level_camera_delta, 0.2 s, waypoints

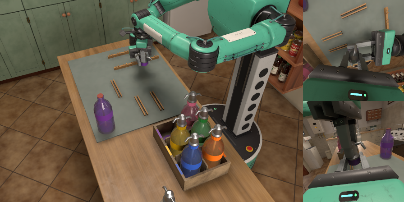R -50 873 1128, 23 0 -97, -97 -1 -23, 37. L -51 847 1132, 1 100 0, 12 0 99, 27. Base. Camera 1055, -1 71 70, 100 2 0

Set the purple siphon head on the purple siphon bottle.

R501500500500500500540 L500499500500500500474 B500500500
